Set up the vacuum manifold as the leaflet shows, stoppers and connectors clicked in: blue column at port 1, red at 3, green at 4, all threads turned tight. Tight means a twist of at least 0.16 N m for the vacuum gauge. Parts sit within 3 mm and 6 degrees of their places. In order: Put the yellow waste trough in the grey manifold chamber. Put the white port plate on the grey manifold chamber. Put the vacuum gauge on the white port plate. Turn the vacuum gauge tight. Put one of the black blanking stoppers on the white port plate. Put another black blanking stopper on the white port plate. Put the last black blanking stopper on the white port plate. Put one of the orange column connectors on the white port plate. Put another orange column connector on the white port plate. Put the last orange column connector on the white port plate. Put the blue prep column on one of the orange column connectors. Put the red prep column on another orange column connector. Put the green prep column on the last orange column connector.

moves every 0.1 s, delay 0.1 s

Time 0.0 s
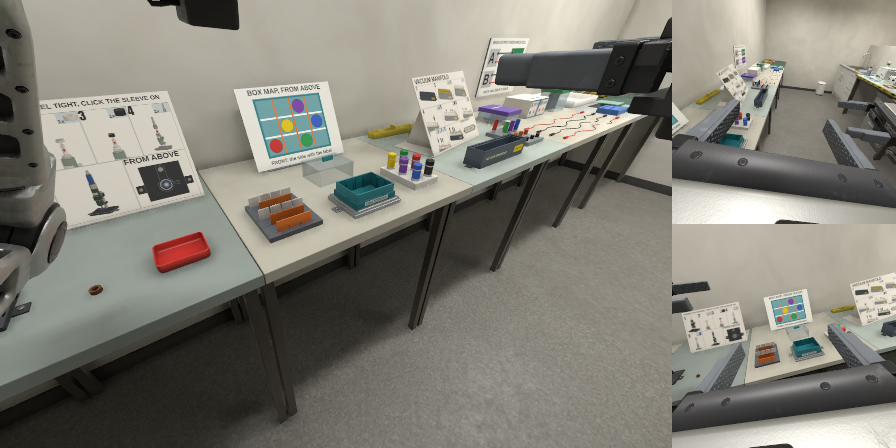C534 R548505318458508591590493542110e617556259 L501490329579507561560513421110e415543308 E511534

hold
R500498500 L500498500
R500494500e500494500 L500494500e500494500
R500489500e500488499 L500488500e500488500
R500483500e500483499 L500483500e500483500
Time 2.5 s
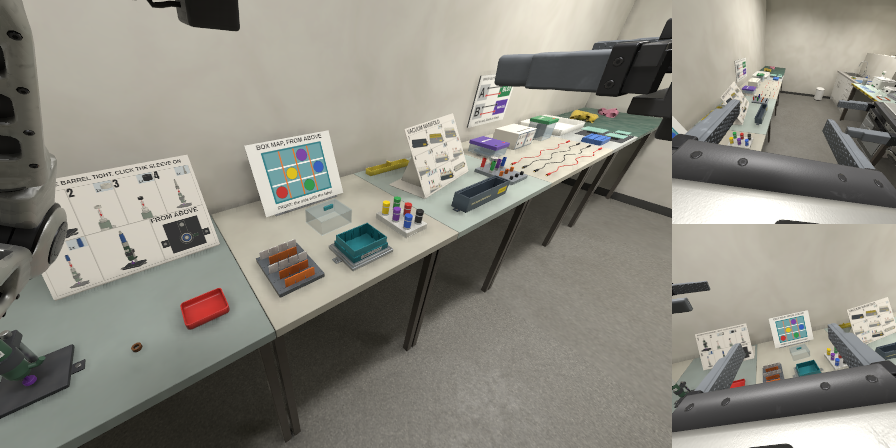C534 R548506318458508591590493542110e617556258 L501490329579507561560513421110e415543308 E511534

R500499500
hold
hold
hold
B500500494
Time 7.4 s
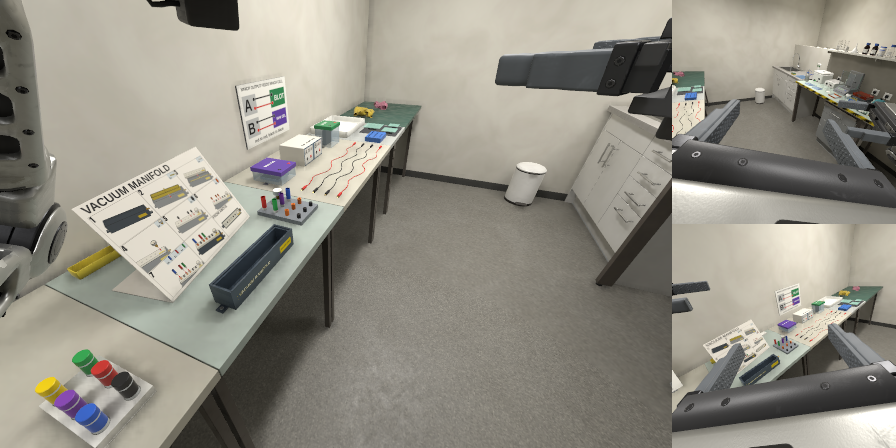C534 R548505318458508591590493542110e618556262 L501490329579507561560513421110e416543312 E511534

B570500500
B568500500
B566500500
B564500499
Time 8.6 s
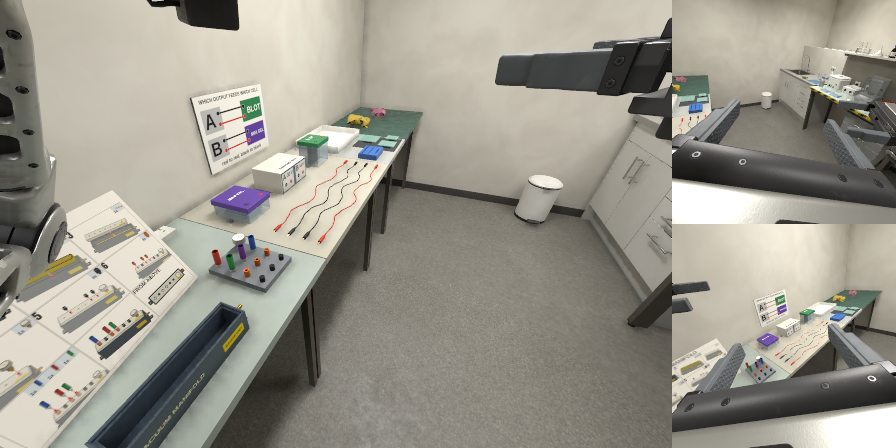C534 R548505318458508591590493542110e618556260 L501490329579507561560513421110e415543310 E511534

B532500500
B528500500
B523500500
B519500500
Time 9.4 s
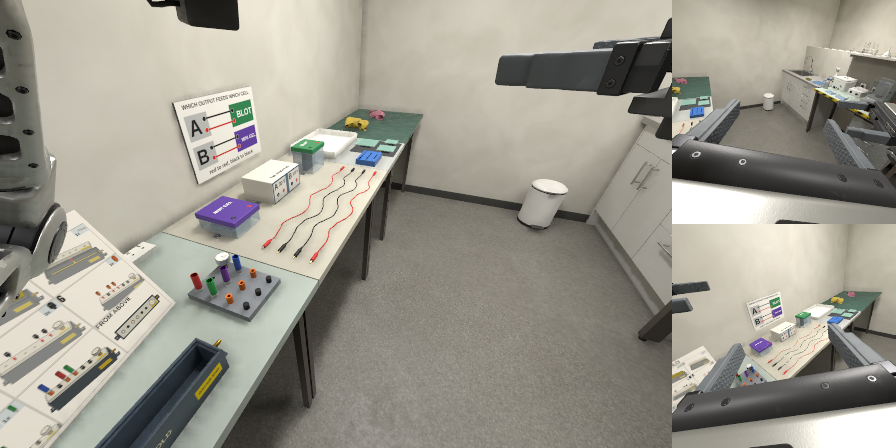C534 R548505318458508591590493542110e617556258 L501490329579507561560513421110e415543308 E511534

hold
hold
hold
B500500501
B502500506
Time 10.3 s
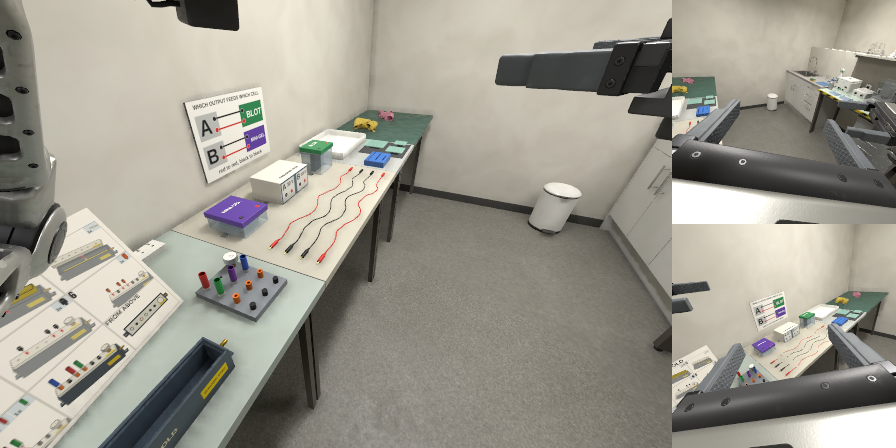C534 R548505318458507591590493542110e617556261 L501490329579507561560513421110e414543307 E511534

B514501550
B516501558
R499500501 L499500501 B517501565
B518501570
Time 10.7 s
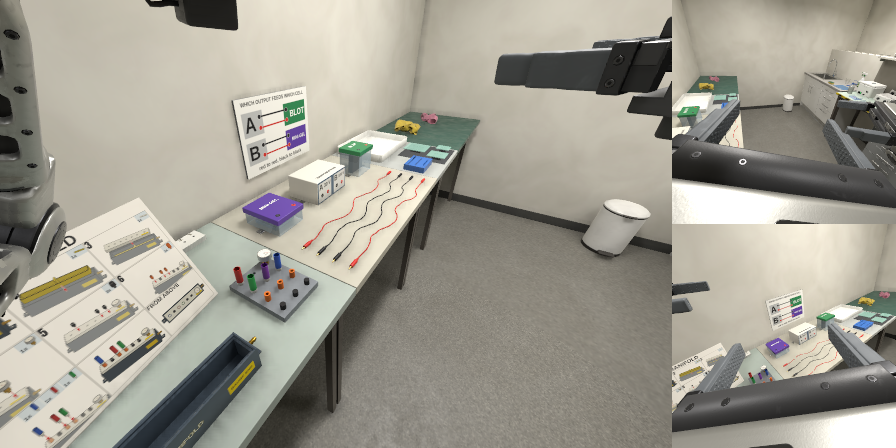C534 R548505318458508591590493542110e617556259 L501490329579507561560513421110e415543308 E511534

B520501574
B521501577
B521502579
B521502580
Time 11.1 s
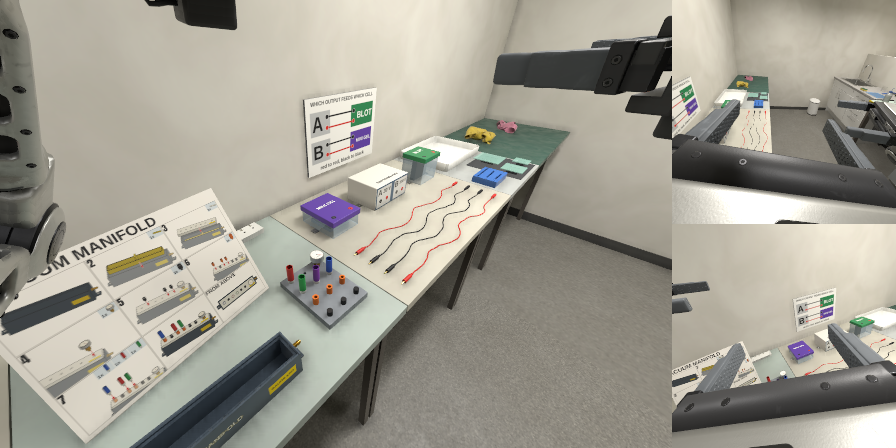C534 R548505319458508591590493542110e617555259 L500490329579507561560513421110e415543308 E511534

B522502581
B522501580
R500501500 B521501577
B519501574
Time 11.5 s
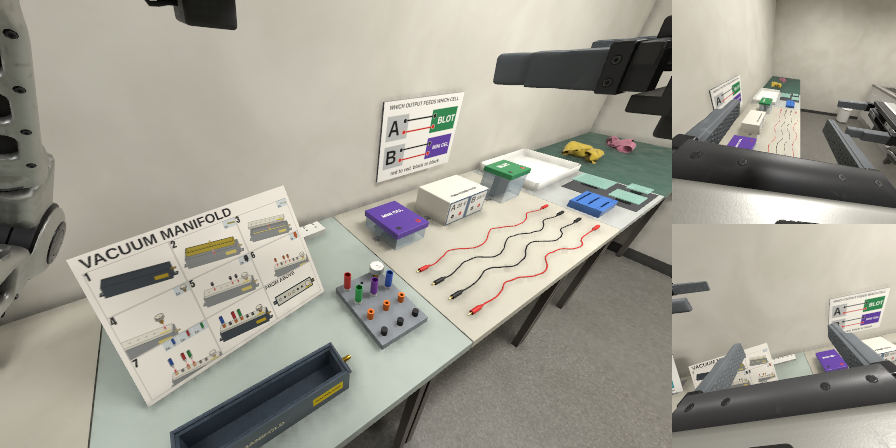C534 R548505319458508591590493542110e616556263 L500490329579507561560513421110e412543306 E511534

B518502569
B517501564
B516501557
B514501550
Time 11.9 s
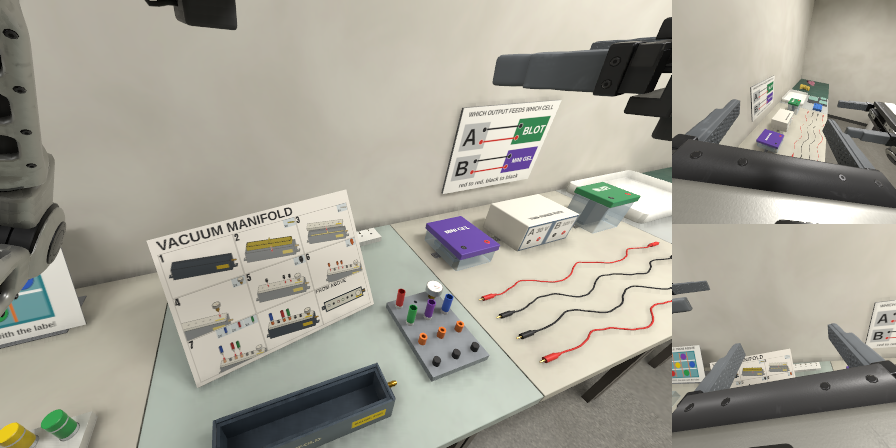C534 R548505318458508591590493542110e617556259 L500490329579507561560513421110e415543308 E511534

B511501542
B509500534
R501499499 L501500499 B506500525
B504500516
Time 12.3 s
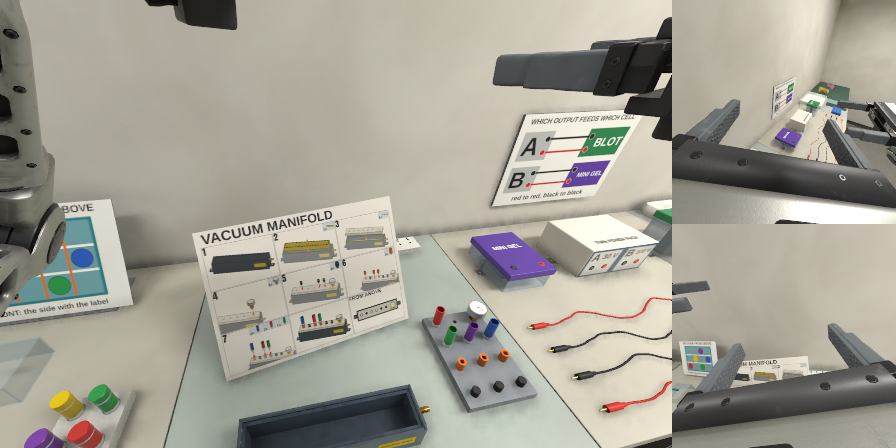C534 R548505318458508591590493542110e617556260 L500490329579507561560513421110e414543307 E511534

R502500499
R501500499 B500500504
B500500508
B500500516
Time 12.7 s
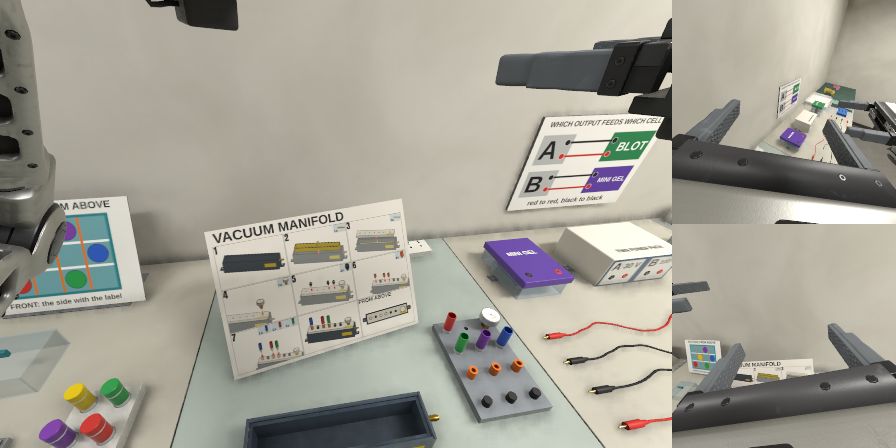C534 R548505318458508591590493542110e617556259 L501490329579507561560513421110e414543307 E511534

L500500501 B500500522
R499500500 L500500500 B500500529
B500500535
L499500500 B500500541
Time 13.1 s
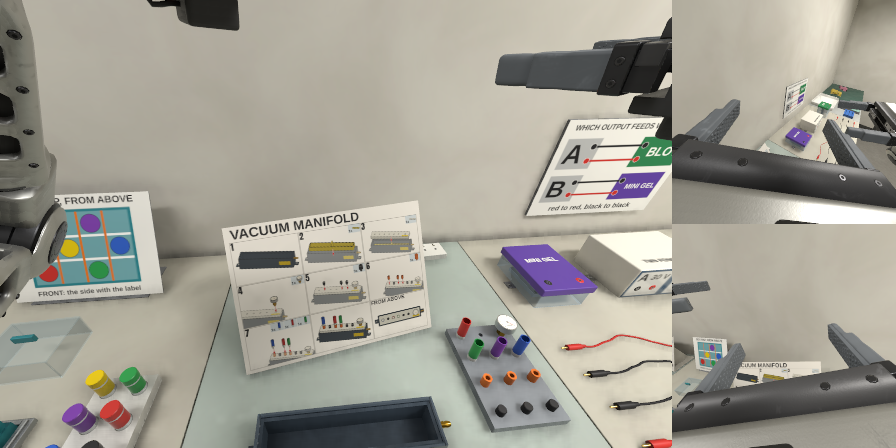C534 R548505318458507591590493542110e616556260 L501490329579507561560513421110e414543307 E511534

R499500501 B500500546
B500500551
B500500556
L499500500 B500500562
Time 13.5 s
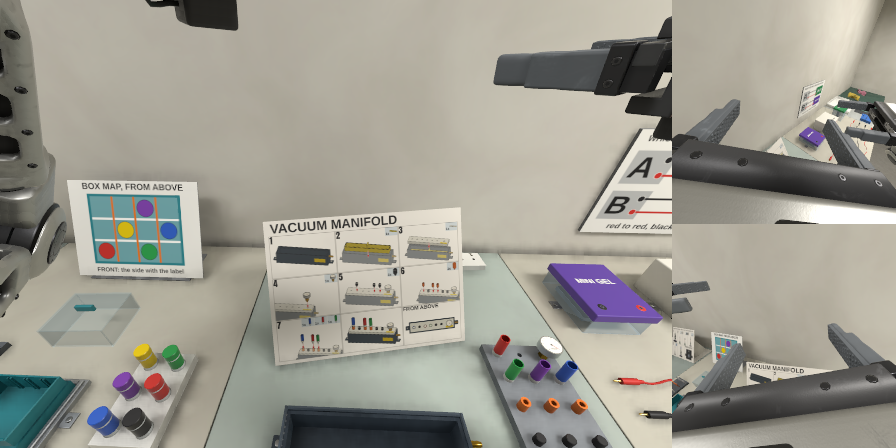C534 R548505319458507591590493542110e616556261 L501490329579507561560513421110e413543306 E511534

B500500566
B500500570
B500500573
B500500576
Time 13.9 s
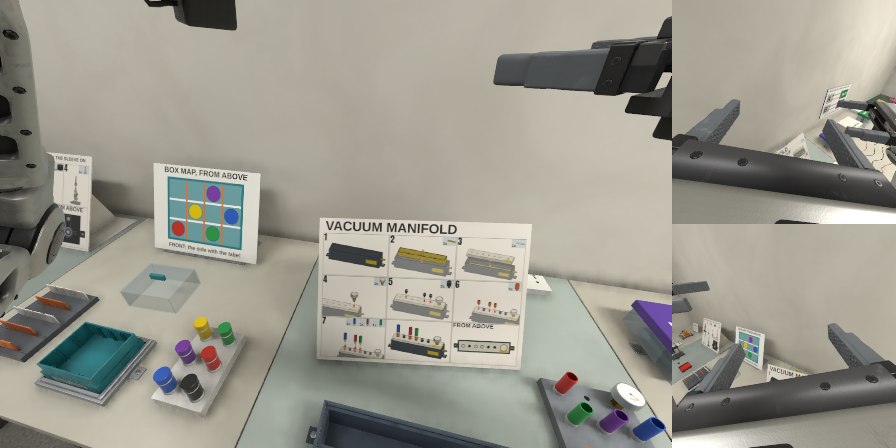C534 R548505319458508591590493542110e616556262 L500490329579507561560513421110e412543305 E511534

R499500500 B500500579
B500500581
B500500583
B500500584
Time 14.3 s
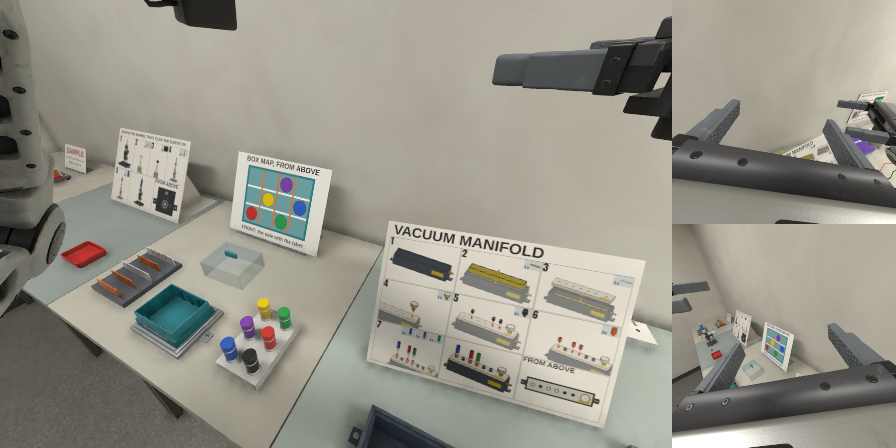C534 R548505319458508591590493542110e616556263 L500490329579507561560513421110e412543305 E511534

B500500584
B500500584
B500500584
B500500583
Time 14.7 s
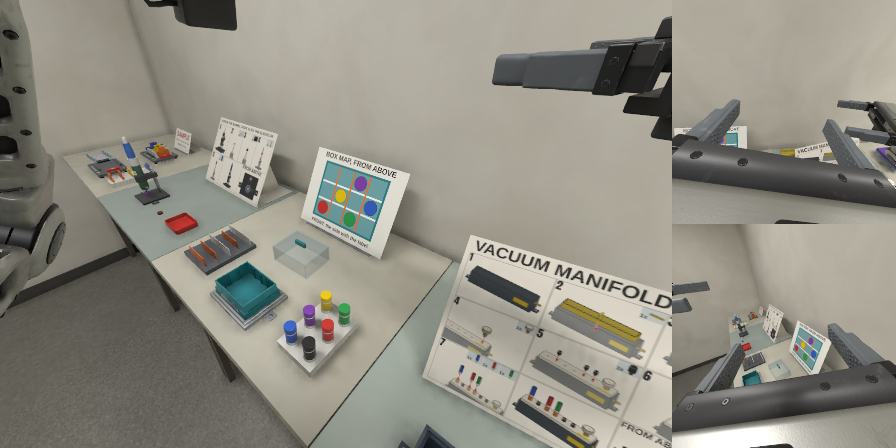C534 R548505319458508591590493542110e616556263 L500490329579507561560513421110e412543305 E511534

B500500582
B500500580
B500500578
B500500575
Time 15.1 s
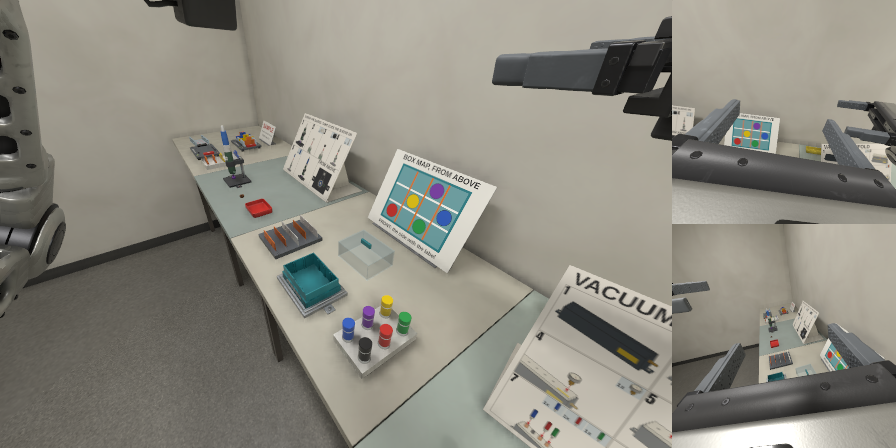C534 R548505319458508591590493542110e616556262 L500490329579507561560513421110e412543305 E511534

B500500571
B500500567
B500500564
B500500559
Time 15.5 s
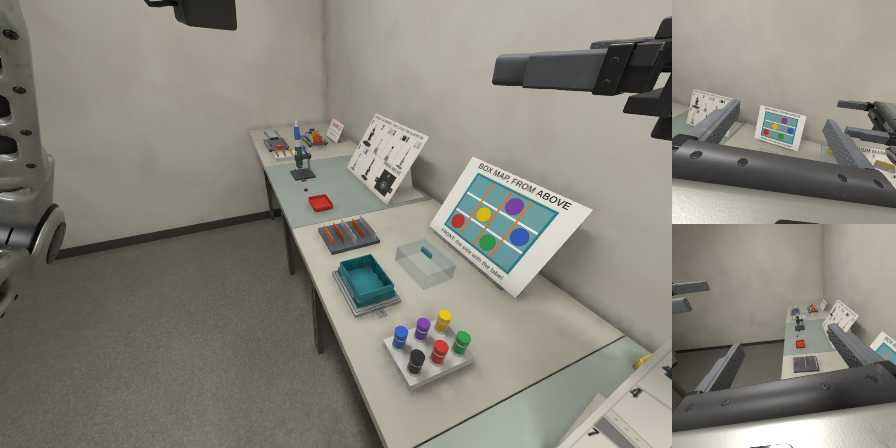C534 R548505319458508591590493542110e616556262 L500490329579507561560513421110e413543306 E511534

B500500554
R501500499 B500500549
L501500500 B500500543
B500500537
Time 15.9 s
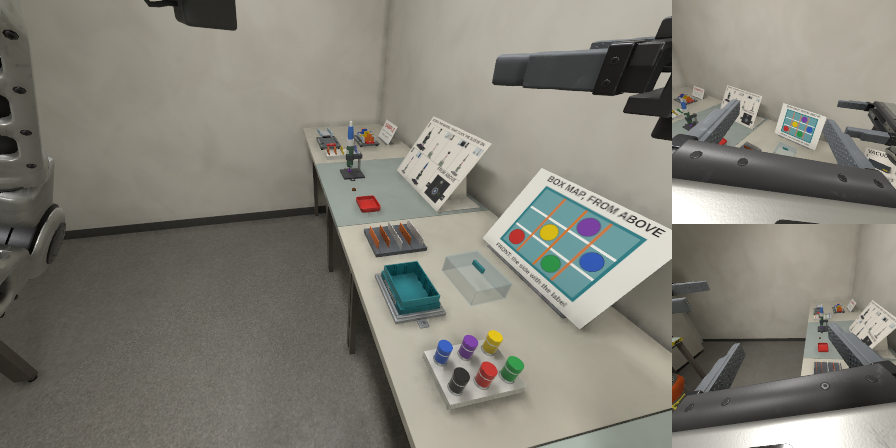C534 R548505319458508591590493542110e617556259 L500490329579507561560513421110e415543308 E511534

B500500532
B500500526
B500500519
R501500500 L501500500 B500500512
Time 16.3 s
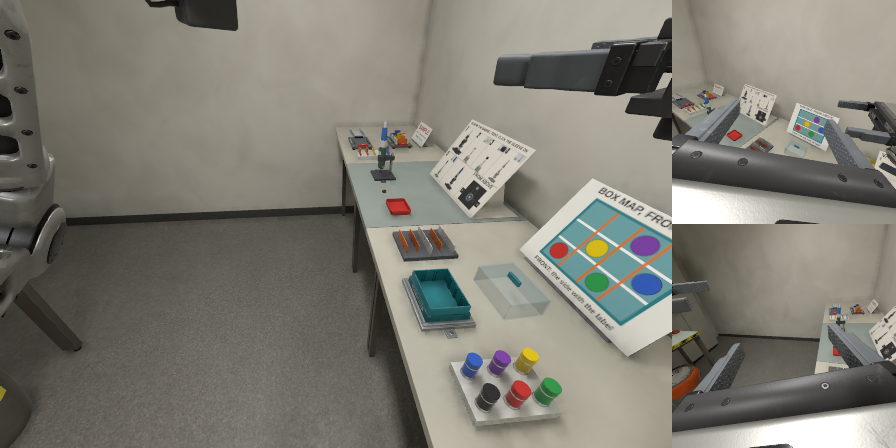C534 R548505318458508591590493542110e617556259 L500490329579507561560513421110e414543307 E511534

B500500506
hold
hold
hold
E487509
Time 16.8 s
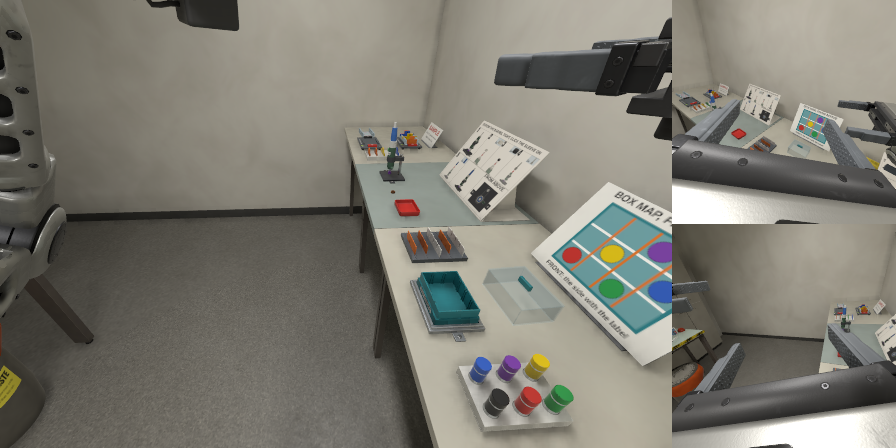C534 R548505318458508591590493542110e617556259 L501490329579507561560513421110e415543308 E511534

E461527
E429549
E407564
E405566
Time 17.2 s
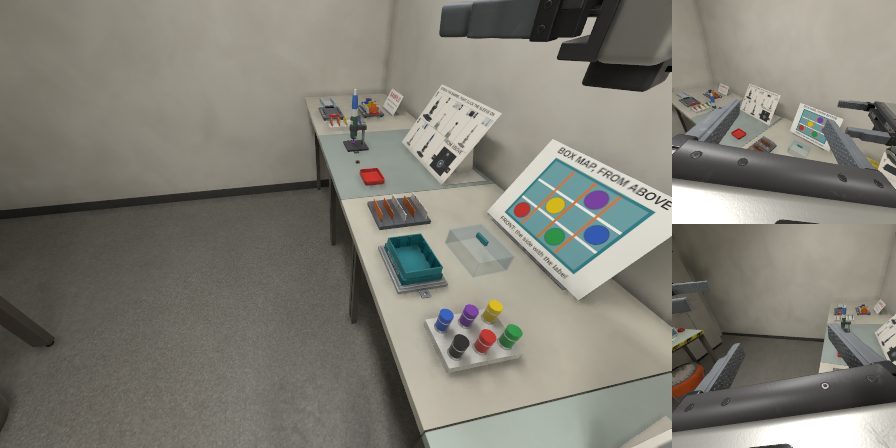C542 R531502326443508582581493558110e610553280 L482487328567507574573513433110e402540292 E500541

E425552
hold
hold
hold
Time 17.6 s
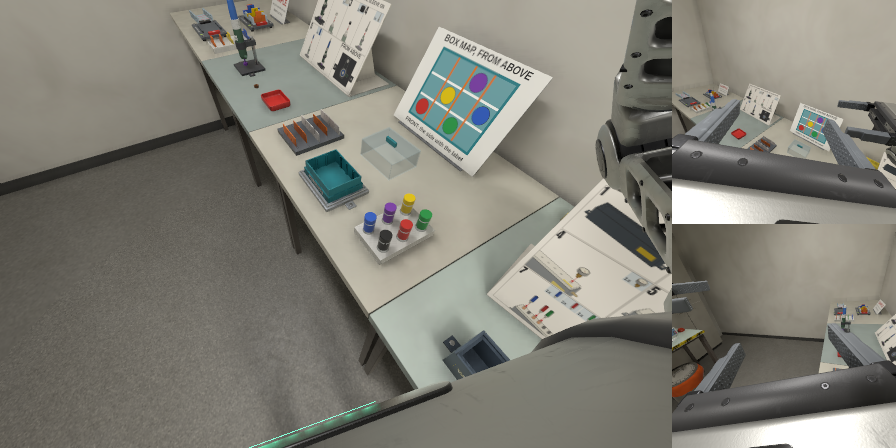C554 R500498333420508560560493580110e589549313 L453483320541507591590513459110e387536261 E482554

hold
hold
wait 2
R508498507499499499500
R518496514498498497500
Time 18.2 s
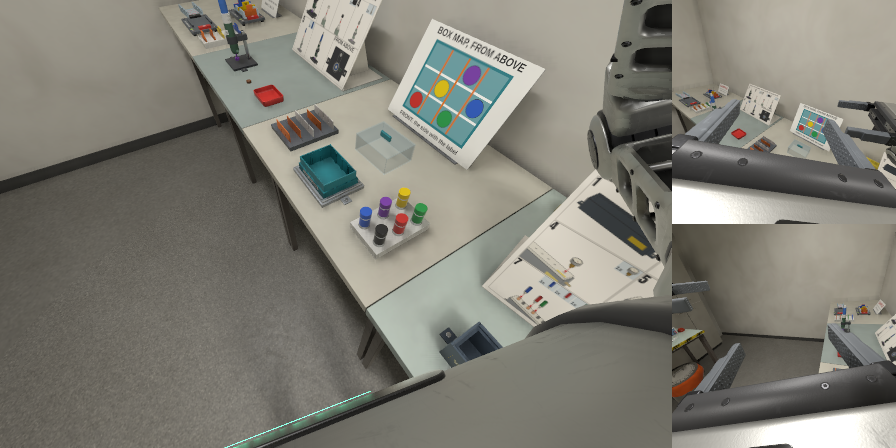C554 R499498333420508559559493581110e590548313 L452483320540507591590513459110e387536260 E482554

R531496523497497495500
R539498529496496494500
R543500533495495493500
R544500533495495492494
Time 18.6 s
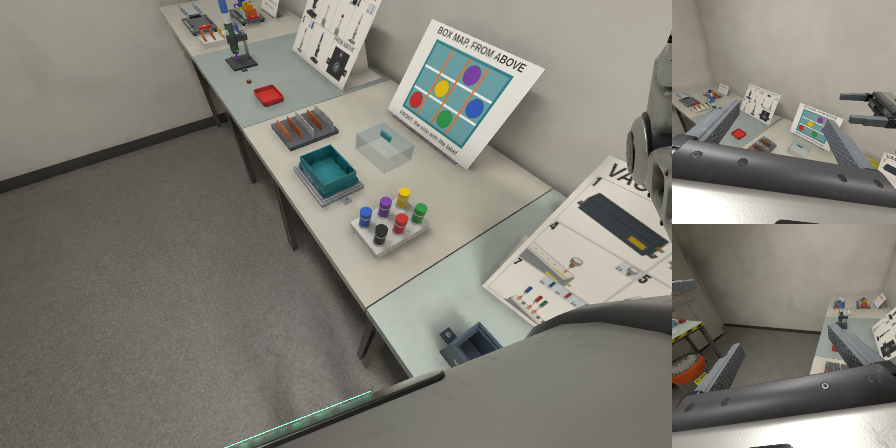C554 R514497344418517555554493584110e600547307 L452483320540507591590513459110e387536260 E482554

R544501533495496491500
R544502532495497490492e503488501
R545505532494497490500
R545507532494497489492
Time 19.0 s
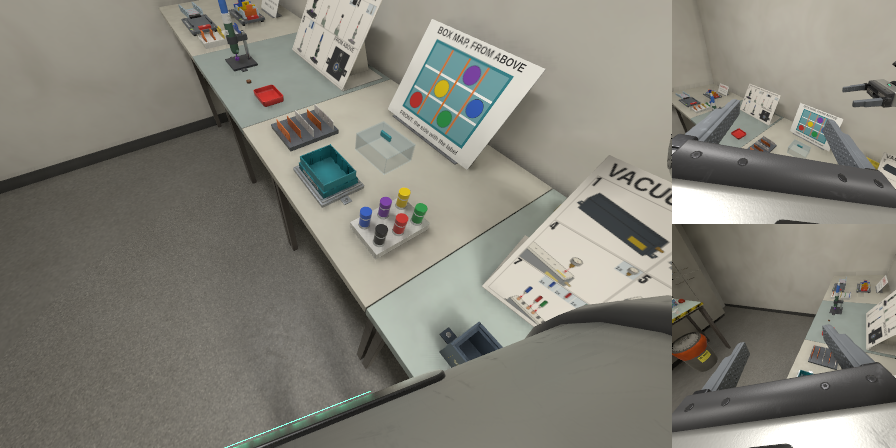C554 R533497358418532547548493588097e602542306 L452483320540507591590513459110e387536260 E482554

R547511530494498489500
R548516527494499488492
R548522524494498488500
R546528520494497487492
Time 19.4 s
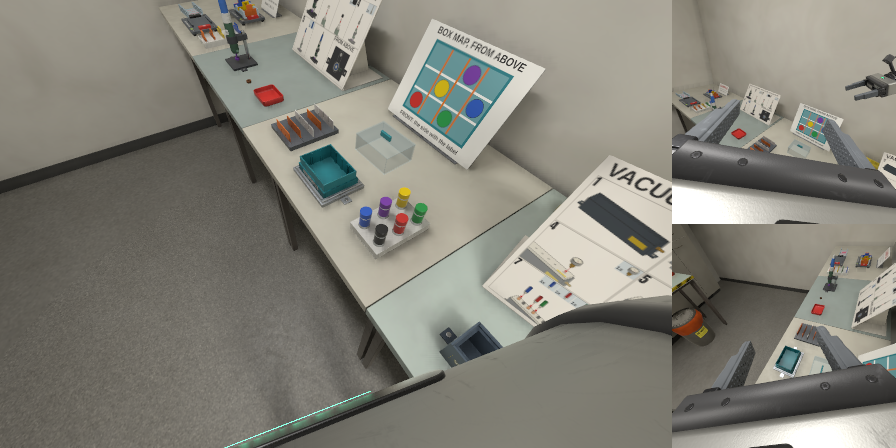C554 R554503370423550540543494590081e602534307 L452483320540507591590513459110e387536260 E482554

R544534514494497487500
R542539508495496487492e508491495
R538544502495494486500e511494491
R535548496495492486493e512498489
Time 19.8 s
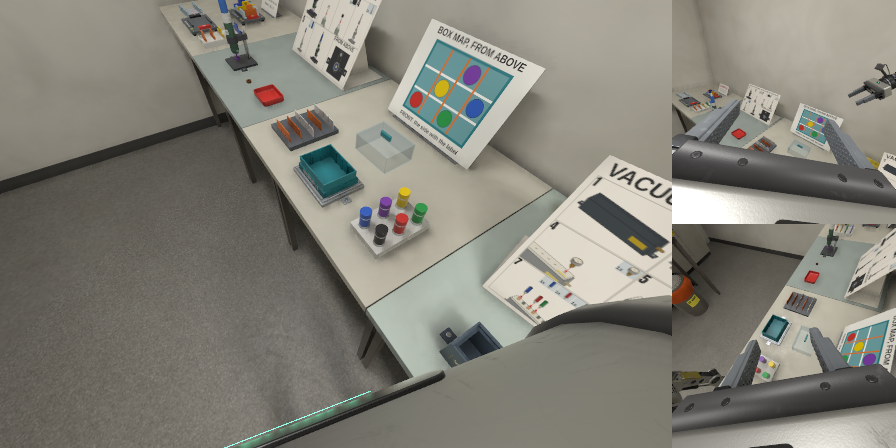C554 R573518375431566530536495593065e605530305 L452483320540507591590513459110e387536260 E482554

R532550491495490486500
R530550488496489486494
R529548487497487487500
R530545485497486487493e510502489
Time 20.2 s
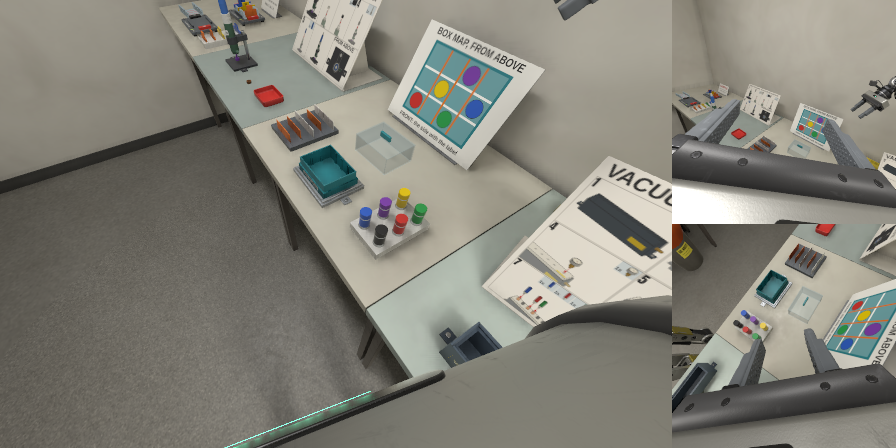C554 R587540371443581515519495598052e609533301 L452483320540507591590513459110e387536260 E482554

R531543484498486487500
R532540483499486487495
R533539483499485487500
R534539482500485488494
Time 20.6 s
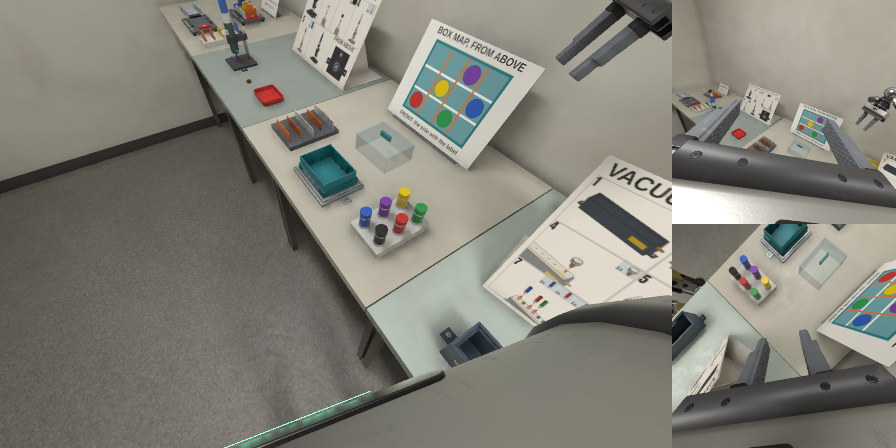C554 R600558364458591502497497600040e613534295 L452483320540507591590513459110e387536260 E482554

R535538480501485488500
R537537479502485488495
R539536478502485488500
R539536478502486489500
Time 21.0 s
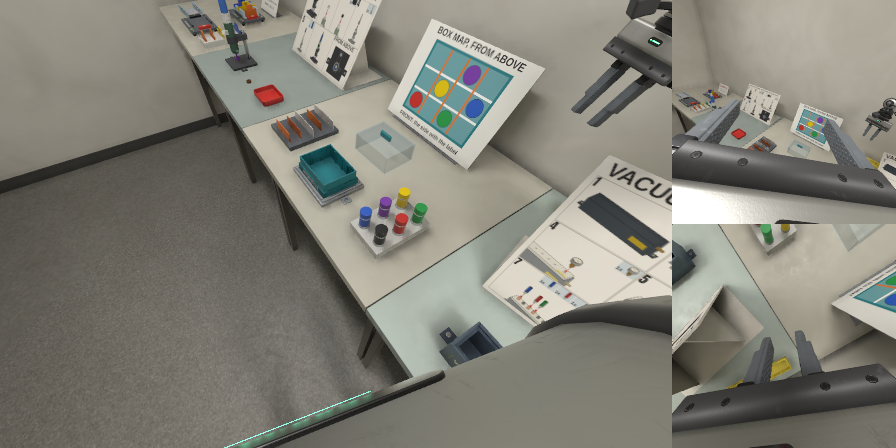C554 R614573356473596496477497597029e618534288 L452483320540507591590513459110e387536260 E482554

R539535477503488490500
R540534477504490490500
R541533476504491491500
R540533476503492492500
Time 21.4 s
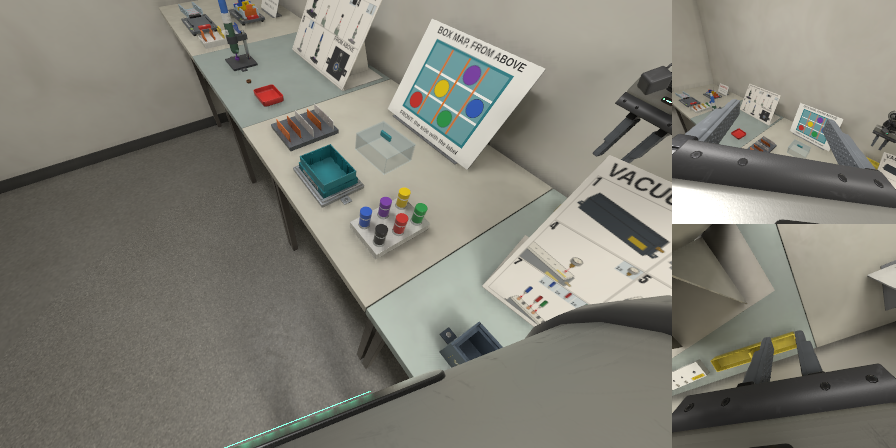C554 R633590345491600497457499590029e624526275 L452483320540507591590513459110e387536260 E482554

R539533477502494493500
R537534478502496495500
R535535478
R533534479
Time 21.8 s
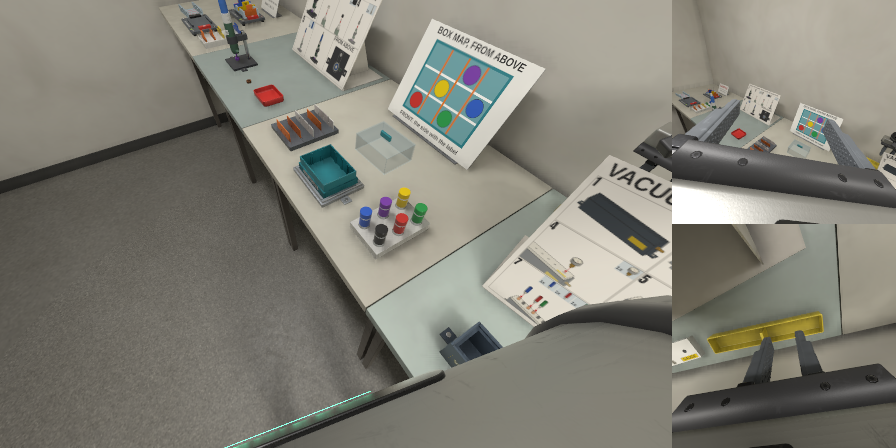C554 R650605335500600500450500587029e625524273 L452483320540507591590513459110e387536260 E482554

R523529485
R514521492
R506511496
hold
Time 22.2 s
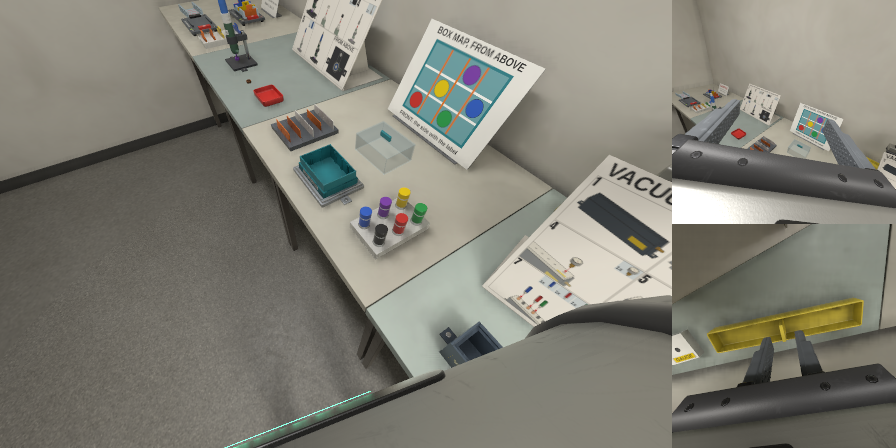C554 R658616329499600500450500587029e624528275 L452483320540507591590513459110e387536260 E482554

hold
hold
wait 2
R499500501
hold
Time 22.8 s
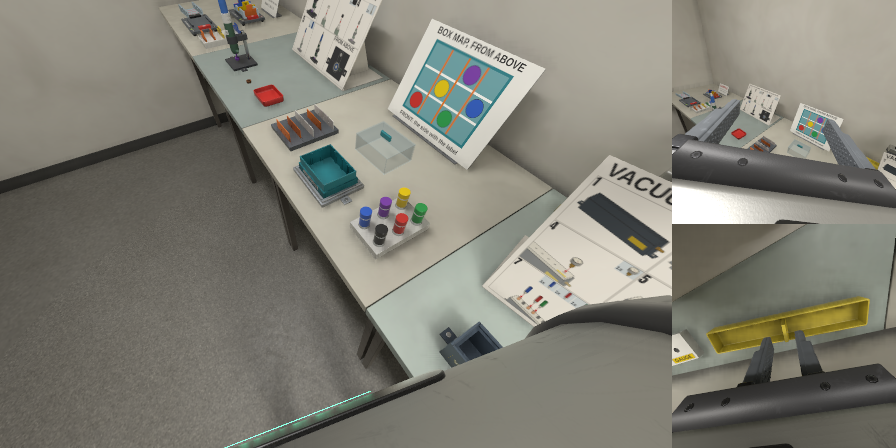C554 R659617329500600500450500587029e624528275 L452483320540507591590513459110e387536260 E482554

hold
hold
R501508501
R503516501500501500495
R504521501
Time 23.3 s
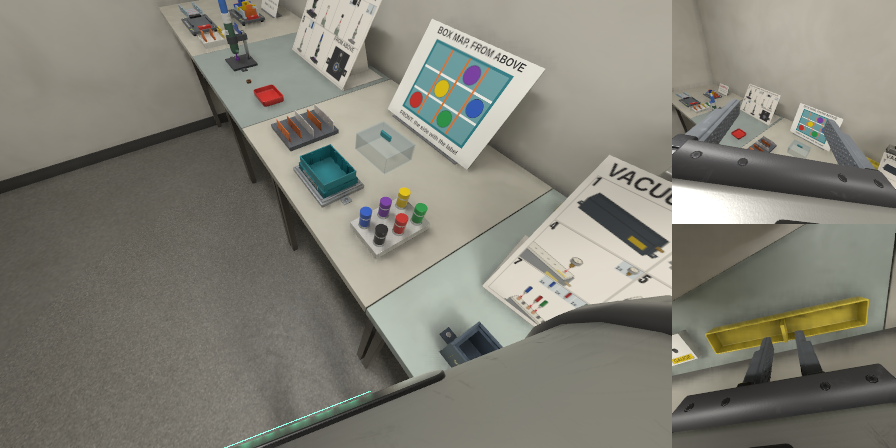C554 R659619329500600500450500587029e624531277 L452483320540507591590513459110e387536260 E482554

R503522501500501499496
R501520500
R500515500500500500500
R500508500
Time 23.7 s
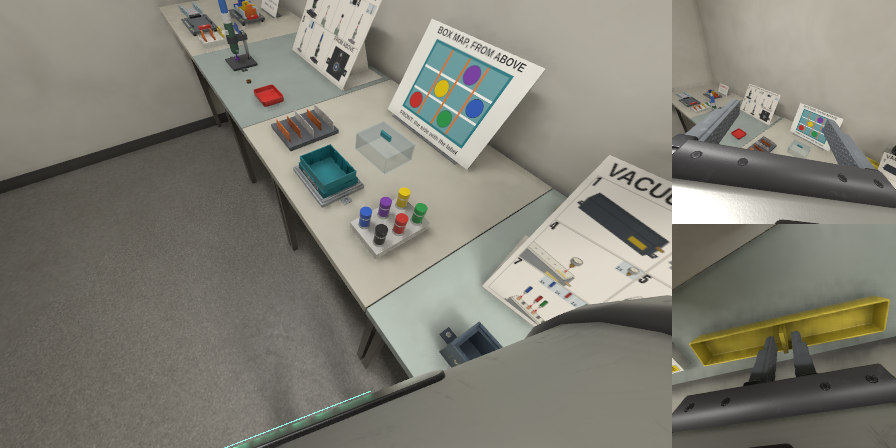C554 R660628329500600500451500587020e622537280 L452483320540507591590513459110e387536260 E482554

hold
hold
R500500500500500500480
hold
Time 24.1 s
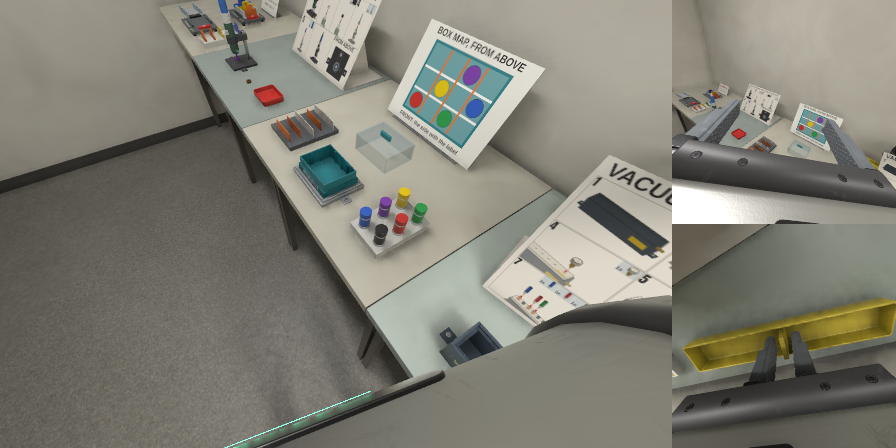C554 R660629329500600500451500587020e622538280 L452483320540507591590513459110e387536260 E482554

hold
hold
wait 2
R500489500
R499477501
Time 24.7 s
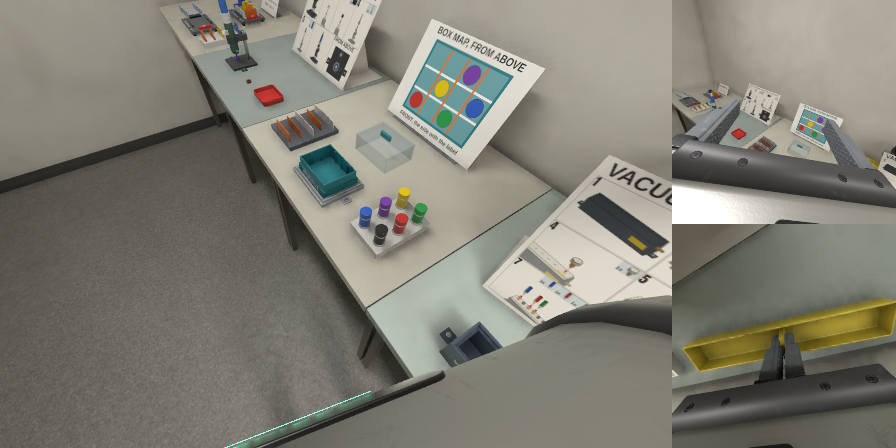C554 R660629329500600500451500587005e622538280 L452483320540507591590513459110e387536260 E482554

R495468508
R489466516
R486462521
R484459522
